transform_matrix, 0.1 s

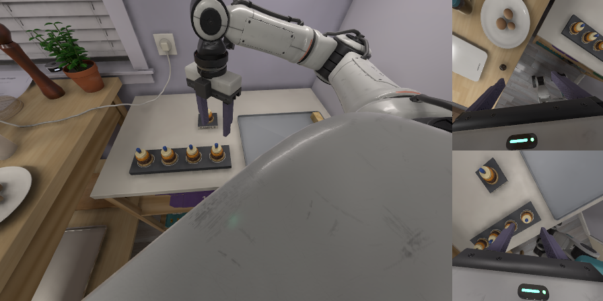R 403 -258 183, 0 1 -100, -98 -22 0, 70. L 427 241 317, 0 0 -100, 0 -100 0, 128. Base. Head -42 53. Camera 125 -50 517, 45 -40 -80, -67 -74 0
right matrix: 0.218 -0.976 0.003 0.403 -0.976 -0.218 0.005 -0.258 -0.005 -0.004 -1.000 0.183; gripper: 0.070
left matrix: 1.000 0.001 0.001 0.427 0.001 -1.000 0.000 0.241 0.001 0.000 -1.000 0.317; gripper: 0.128
base: 0.000 0.000 0.000
head: -0.733 0.924

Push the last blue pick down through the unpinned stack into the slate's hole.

right matrix: 0.218 -0.976 -0.003 0.402 -0.976 -0.218 -0.001 -0.257 0.000 0.003 -1.000 0.191; gripper: 0.110
left matrix: 1.000 0.001 0.000 0.428 0.001 -1.000 -0.001 0.241 0.000 0.001 -1.000 0.317
head: -0.731 0.925
